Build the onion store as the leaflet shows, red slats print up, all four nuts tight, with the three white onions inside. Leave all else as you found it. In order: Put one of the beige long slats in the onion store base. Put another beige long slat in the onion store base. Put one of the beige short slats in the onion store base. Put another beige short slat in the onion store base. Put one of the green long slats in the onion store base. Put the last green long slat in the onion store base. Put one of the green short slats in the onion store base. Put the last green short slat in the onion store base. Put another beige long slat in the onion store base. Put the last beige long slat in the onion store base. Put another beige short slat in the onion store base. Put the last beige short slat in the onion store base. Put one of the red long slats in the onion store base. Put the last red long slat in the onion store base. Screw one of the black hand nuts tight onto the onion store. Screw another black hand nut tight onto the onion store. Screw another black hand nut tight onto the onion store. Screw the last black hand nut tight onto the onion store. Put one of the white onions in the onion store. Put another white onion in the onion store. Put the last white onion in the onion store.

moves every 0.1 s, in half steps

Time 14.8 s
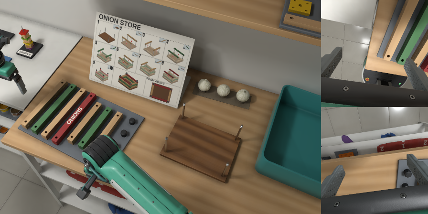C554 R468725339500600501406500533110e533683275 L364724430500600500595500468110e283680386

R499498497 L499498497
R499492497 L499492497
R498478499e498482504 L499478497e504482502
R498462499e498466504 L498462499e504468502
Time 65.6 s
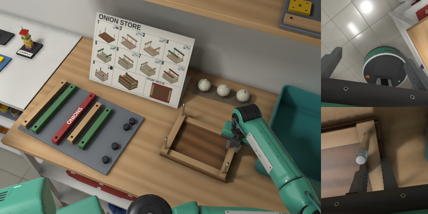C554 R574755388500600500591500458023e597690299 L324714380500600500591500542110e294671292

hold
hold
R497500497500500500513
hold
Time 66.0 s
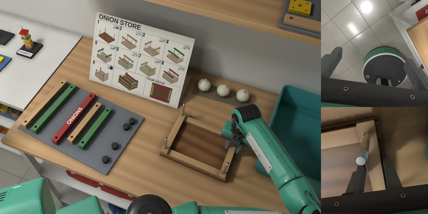C554 R573755388500600500591500458036e597690299 L324714380500600500591500542110e294671292

hold
hold
R501494498
R501480498
R499462497
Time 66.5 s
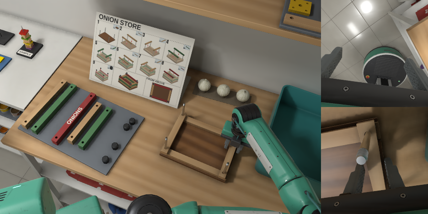C554 R574754388500600500591500458036e597690299 L324714380500600500591500542110e294671292

R499438497
R498422499e500502504
R488418503e500504513
R474426508e500500529
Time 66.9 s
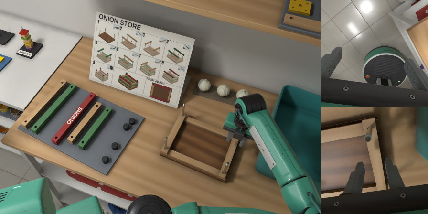C554 R573740388500600500591500458036e597690299 L324714379500600500591500542110e294671292

R445446519e500496548
R419468529
R401484534
R396494536500502500500
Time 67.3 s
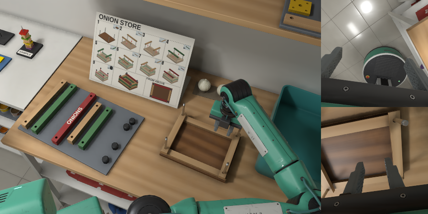C554 R561732393500600500591500458036e597689311 L324714380500600500591500542110e295671292

R394498535
R394500535
R393498537
R393498537
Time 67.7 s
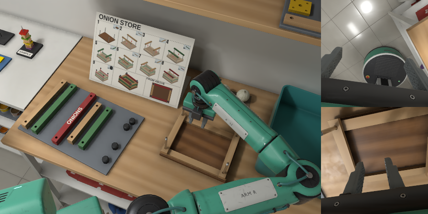C554 R536732402500600500591500458036e593686330 L324714380500600500591500542110e295671292

R393500537500502500500
R395500538e455488603
R395500538e446486599
R394502535e443486597
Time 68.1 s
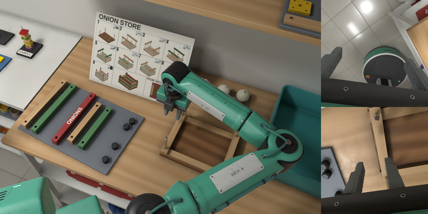C554 R514732410500600500590500457036e584684351 L324714380500600500591500542110e294670292

R394504535e435490594
R395504538e430492591
R395504538502502501500e425494587
R395506538e418494583
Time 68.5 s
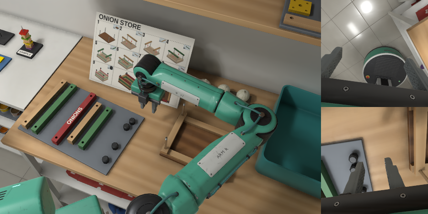C554 R491734419500600500590500456036e570682369 L324714380500600500591500542110e294671292

R396506536e417494576
R396508536
R396510536
R395510538500502500500
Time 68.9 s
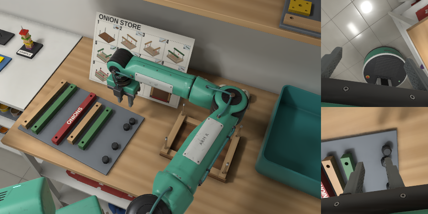C554 R469736427500600500590500456036e552681384 L324714380500600500591500542110e294671292

R395510538
R395512538
R396514536
R396514536
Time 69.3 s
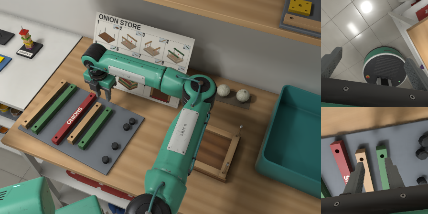C554 R450738434500600499589499455036e530682395 L324714380500600500591500542110e294671292

R397514537502502501500
R397514537e385504525
R397514537
R399514538
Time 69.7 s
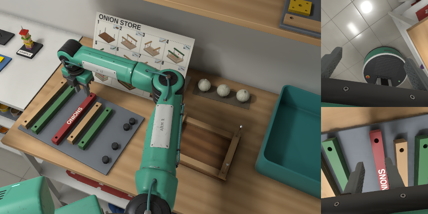C554 R425742443500600499589499454036e507683400 L324714380500600500591500542110e294670292

R405518534
R416520530
R442524522
R467524514
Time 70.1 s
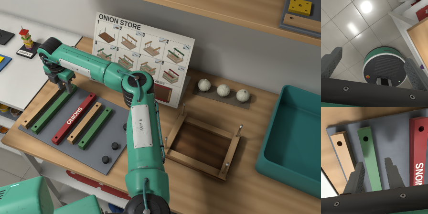C554 R407747449500600499589499454036e486686400 L324714379500600500591500542110e294671292

R490514507
hold
R504498500502502501500
hold
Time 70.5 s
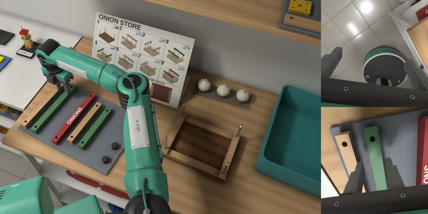C554 R406749450500600500589500454036e483687399 L324714379500600500591500542110e294670291

hold
hold
hold
R505498498
R505500498
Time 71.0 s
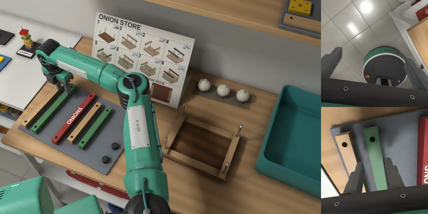C554 R406749450500600500589500454036e484687399 L324714379500600500591500542110e294671291

R505500498
hold
hold
hold
R500504491
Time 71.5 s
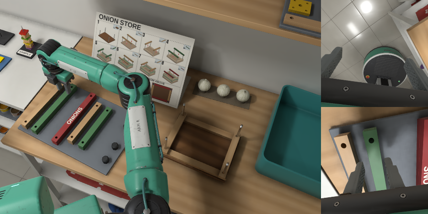C554 R406749450500600500589500454036e484687399 L324714379500600500591500542110e294671292

R497512483
R496522480
R497524483
R499524488
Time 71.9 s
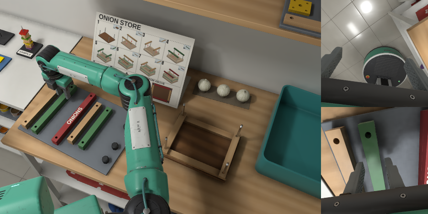C554 R405754447500600500589500454036e485689399 L324714379500600500591500542110e294671292

R501520494
hold
R503502499
hold
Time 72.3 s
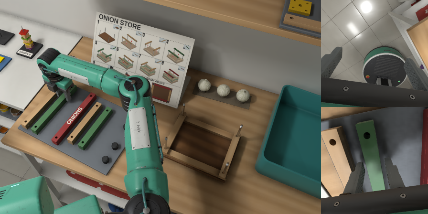C554 R405756447500600500589500454036e485691399 L324714379500600500591500542110e294671292

hold
R501498498500498500464
hold
R502498496500500500500
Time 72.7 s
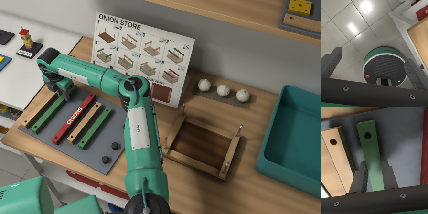C554 R405756447500600500589500454023e484691399 L324714379500600500591500542110e294671292

hold
R503496499
R503482499
R503464497
R518446490500494500500
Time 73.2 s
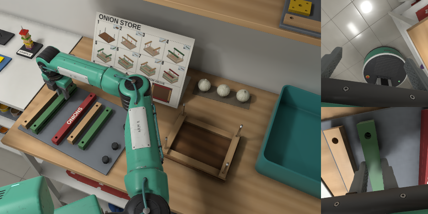C554 R405753447500600500589500454023e485689399 L324714379500600500591500542110e294671292

R538436480500486500500
R564440470500476500500
R583450459500468500500
R594460453500464500500
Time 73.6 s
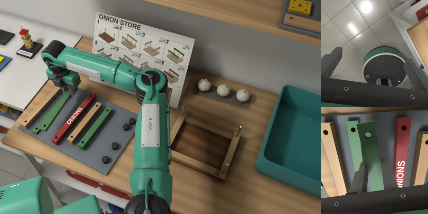C554 R417741441500600501595500469023e500683400 L324714379500600500591500542110e294671292

R597462452498462499500
R599466451498462499500
R598468450498462499500
R599470451499462497500
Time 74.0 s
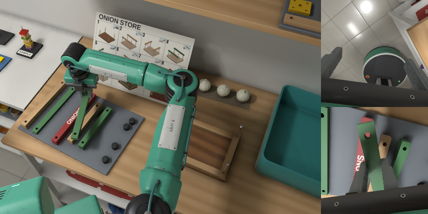C554 R437734431500600502600500495023e523680397 L324714379500600500591500542110e294671292

R599472451499462497500e595484466
R600476449500460500500
R600476449500460500500
R600478449499460497500
